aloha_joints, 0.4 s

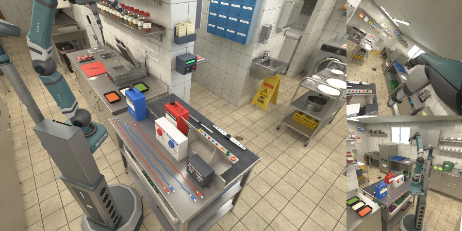R joints 67 -18 49 83 3, 185 -253 945, 21 -43 -88, 31 -82 48, 96, tips 15 -12 123, 21 106 124, 4 106 125. Torso joints 812. Base. Camera -549 -802 1138, 72 26 -64, 34 -94 1
[1.173, -0.312, 0.857, 1.451, 0.045, 1.00, 0.015, -0.012, 0.123, 0.021, 0.106, 0.124, 0.004, 0.106, 0.125, 0.812, 0.000, 0.000, 0.000]

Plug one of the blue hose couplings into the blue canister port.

[1.172, -0.312, 0.858, 1.451, 0.045, 0.98, 0.015, -0.012, 0.123, 0.018, 0.106, 0.124, 0.004, 0.075, 0.118, 0.812, 0.000, 0.000, 0.000]
